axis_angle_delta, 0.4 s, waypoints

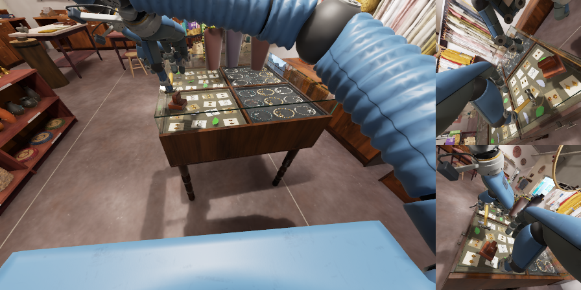R 692 121 294, 20 -8 -98, 95 -22 21, 89, tips 26 17 198, 42 132 199, 11 133 199, -19 64 106. L 897 205 256, 45 3 -89, -14 99 -3, 45, tips 26 -26 197, 27 -123 198, 11 -70 119, -18 -64 107. Camera 102 -4 512, 69 -5 -72, -8 -100 0

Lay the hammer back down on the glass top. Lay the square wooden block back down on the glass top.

right position: -1.1 -1.0 1.3; rotation: -0.61 0.79 -0.01 0.8; gripper: 9.0; thumb: 0.0 0.0 0.0; index: 0.0 0.0 0.0; middle: 0.0 0.0 0.0; ring: 0.0 0.0 0.0
left position: -0.4 0.1 0.1; rotation: 0.12 0.99 -0.13 0.7; gripper: 4.4; thumb: 0.0 -0.2 0.0; index: 0.0 0.0 0.0; middle: 0.0 0.0 0.0; ring: 0.0 0.0 0.0
